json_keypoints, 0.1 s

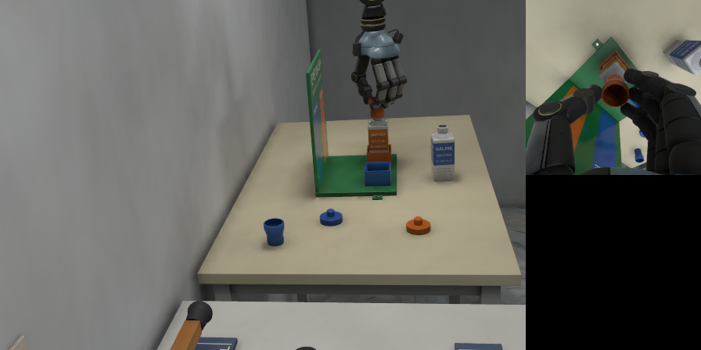R 827 -26 991, 0 0 -100, -92 39 0, 38, tips 0 -29 175, 30 24 177, 0 33 178, -30 24 177. Base. Camera 141 1547 1465, 52 -77 -36, -85 -52 -10
{"arm": {"points": [826.6, -26.2, 1110.8, 853.8, -37.7, 990.9, 800.3, -15.2, 990.6], "thumb": [0.0, -28.8, 175.3], "index": [30.3, 23.6, 177.0], "middle": [0.0, 32.5, 178.3], "ring": [-30.3, 24.0, 176.9]}, "base": [0.0, 0.0, 0.000]}

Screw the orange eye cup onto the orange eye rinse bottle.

{"arm": {"points": [825.2, -27.8, 1108.6, 840.3, -42.9, 988.5, 810.3, -11.3, 988.7], "thumb": [0.0, -21.9, 173.2], "index": [30.3, 23.5, 177.0], "middle": [0.0, 20.9, 175.6], "ring": [-30.3, 23.8, 177.0]}, "base": [-0.2, 0.0, 0.000]}
